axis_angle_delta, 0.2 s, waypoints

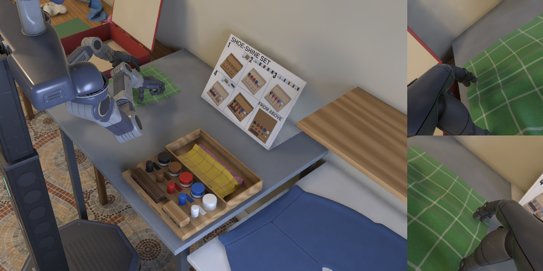R 502 188 19, 13 5 -99, 99 6 13, 94, tips 16 -9 122, 24 98 125, 6 101 125, -10 40 66, -21 39 60. L 497 379 23, 14 -5 -99, -99 -6 -14, 91, tips 15 5 124, 24 -100 126, 6 -102 126, -10 -40 66, -21 -39 59. Base. Camera -294 -1252 1290, 45 59 -67, 82 -58 4

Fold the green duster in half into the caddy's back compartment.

right position: 0.2 0.0 0.6; rotation: 0.53 0.28 -0.80 0.3; gripper: 7.1; thumb: 0.0 1.2 0.2; index: 0.0 -1.4 0.0; middle: 0.0 -1.2 0.0; ring: 0.0 0.0 0.0; little: 0.0 0.0 0.0
left position: 0.2 0.0 0.5; rotation: -0.10 0.81 -0.57 0.4; gripper: 7.0; thumb: 0.0 -1.3 0.1; index: 0.0 1.2 0.0; middle: 0.0 1.1 0.0; ring: 0.0 0.0 0.0; little: 0.0 0.0 0.0
base: 0.0 0.0 0.0
